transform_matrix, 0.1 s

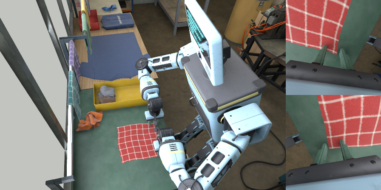R 326 -86 18, 1 1 -100, 100 1 1, 37. L 326 120 19, 0 -1 -100, -100 -1 0, 38. Base. Camera 564 574 1086, -16 -64 -75, -97 22 2
right matrix: -0.010 1.000 0.006 0.326 1.000 0.010 0.006 -0.086 0.006 0.006 -1.000 0.018; gripper: 0.037
left matrix: 0.012 -1.000 -0.001 0.326 -1.000 -0.012 -0.006 0.120 0.006 0.001 -1.000 0.019; gripper: 0.038
base: 0.000 0.000 0.000

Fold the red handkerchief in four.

right matrix: -0.010 1.000 0.006 0.326 1.000 0.010 0.007 -0.086 0.007 0.006 -1.000 0.015
left matrix: 0.011 -1.000 -0.001 0.326 -1.000 -0.011 -0.006 0.120 0.006 0.001 -1.000 0.017
